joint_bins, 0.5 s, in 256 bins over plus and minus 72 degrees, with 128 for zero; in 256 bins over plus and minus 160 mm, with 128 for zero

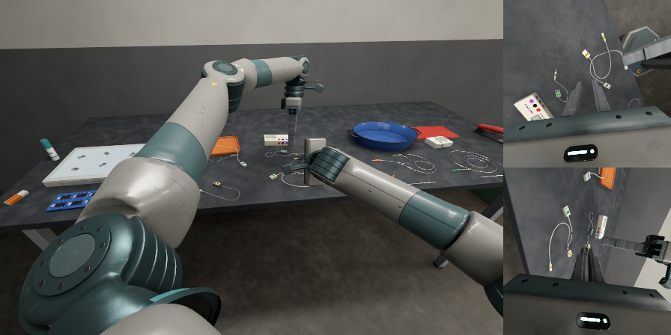R joints 80 -15 -88 78 -147 53 -32, 634 410 964, 55 65 -53, 34 41 85, 7. L joints 103 43 -115 43 119 -96 121, 697 510 963, -16 -20 -97, -81 -53 24, 24. Torso joints 651. Camera 113 69 1389, 52 60 -61, 76 -65 0

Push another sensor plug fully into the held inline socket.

128 128 128 128 128 128 128 0 116 119 132 108 117 145 94 48 128
